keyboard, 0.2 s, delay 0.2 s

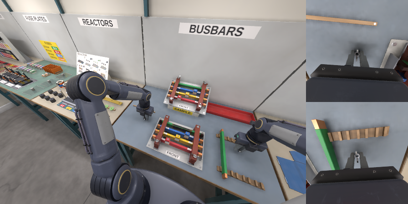R 484 592 233, 0 100 0, 92 0 -40, 16. L -54 608 462, 0 100 -1, 92 0 -39, 16. Base. Camera 616, 0 69 72, 100 0 0

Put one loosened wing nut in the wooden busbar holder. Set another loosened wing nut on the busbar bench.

R> f1 z19 L> z19
